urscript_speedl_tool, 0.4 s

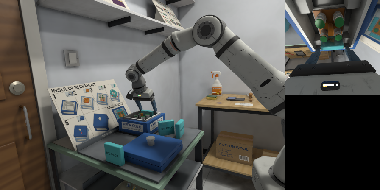R 13 229 900, 24 90 36, -83 0 56, 84. Camera 333, -1 17 99, 100 7 0

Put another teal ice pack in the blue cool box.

speedl(in_tool([0.022, -0.082, -0.056, -0.23, 0.00, -0.48]), a=5)
rq_move(53)
